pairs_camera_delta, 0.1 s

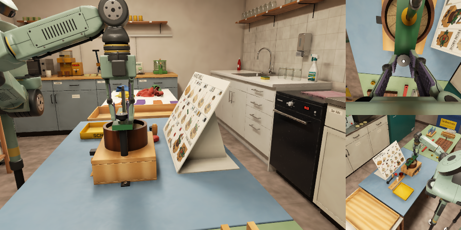R -135 -6 620, 1 97 25, 97 -7 23, 29. Base. Camera 337, -1 -97 -25

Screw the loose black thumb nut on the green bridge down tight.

position x=-1 y=+0 z=+1 rotation rx=+0.6 ry=+27.2 rz=+7.1 grip=-29
